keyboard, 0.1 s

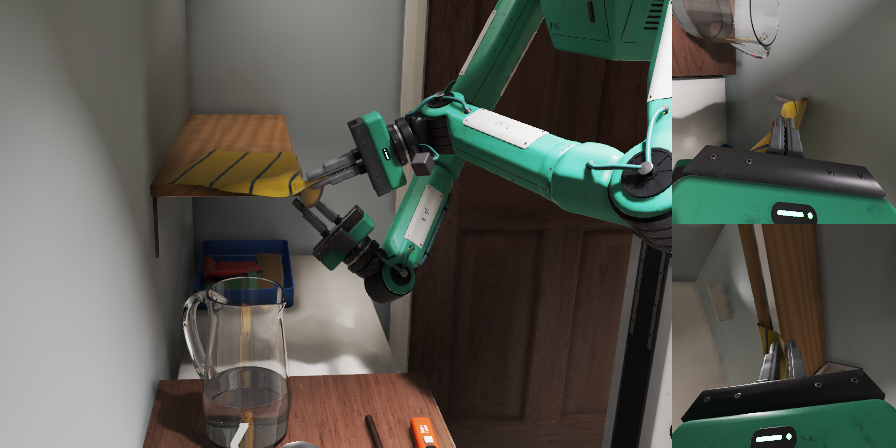R -49 339 1234, -74 -66 10, -67 74 -6, 12. L -22 256 1050, -91 40 -9, -40 -92 -5, 2. Base. Camera 618, 1 30 96, 100 -2 0

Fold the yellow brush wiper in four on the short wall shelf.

R> x3
